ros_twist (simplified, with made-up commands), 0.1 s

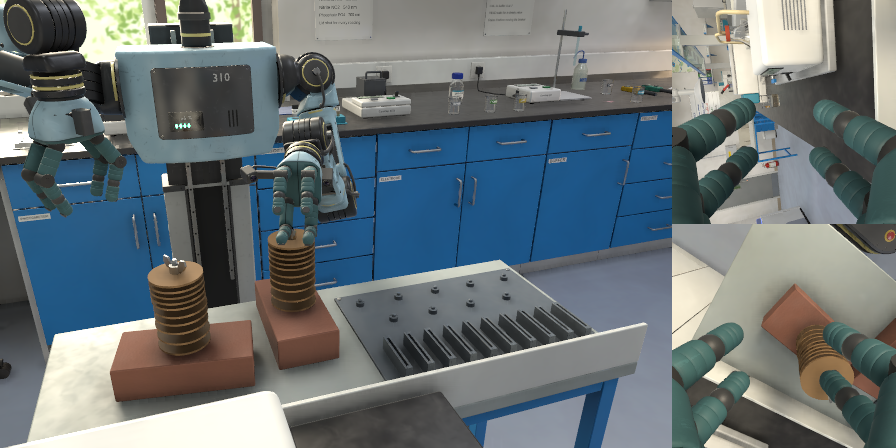R 493 -206 281, 0 0 -100, -58 82 0, 49, tips 19 -33 131, 19 32 131, -19 33 131, -19 -32 131. L 604 64 252, 90 -33 -28, -26 9 -96, 35, tips 18 26 131, 19 -26 131, -19 -26 131, -19 26 131. Base. Camera 1255 -88 534, -87 28 -39, 31 95 0

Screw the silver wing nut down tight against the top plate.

finished: true
